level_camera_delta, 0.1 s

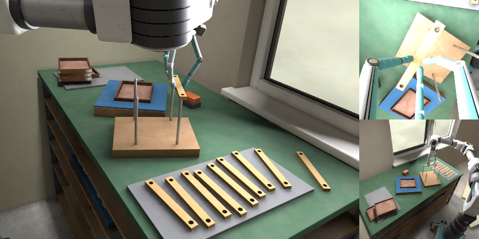R 15 301 850, 1 100 0, -99 1 -16, 19, tips 0 -20 199, 10 9 198, -11 9 198. Base. Camera 1290, 4 44 90, 100 -8 0

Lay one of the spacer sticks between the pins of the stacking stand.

R499514500500500500486t500507498i497496499m502496499 B500500500
